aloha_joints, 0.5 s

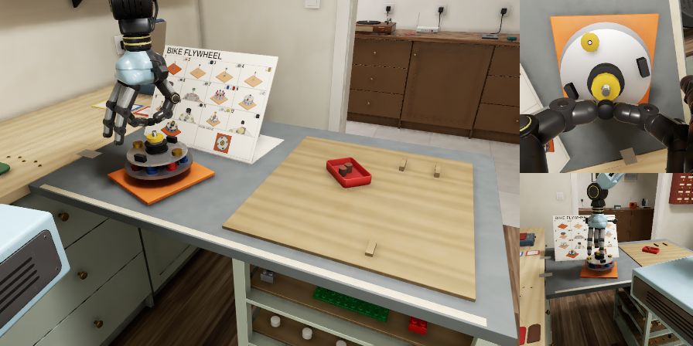R joints 20 39 38 108 -34 44 -112, 684 90 150, -1 0 -100, -84 54 0, 15, tips 0 -21 157, 30 95 177, 0 18 159, -30 96 176. Torso joints 549. Camera -69 -413 474, 84 25 -48, 28 -96 -2
[0.357, 0.688, 0.657, 1.886, -0.585, 0.774, -1.951, 0.10, 0.000, -0.021, 0.157, 0.030, 0.095, 0.177, 0.000, 0.018, 0.159, -0.030, 0.096, 0.176, 0.549]

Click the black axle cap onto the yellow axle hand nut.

[0.359, 0.691, 0.651, 1.893, -0.592, 0.763, -1.950, 0.01, 0.000, -0.018, 0.156, 0.030, 0.095, 0.177, 0.000, 0.013, 0.157, -0.030, 0.096, 0.176, 0.549]
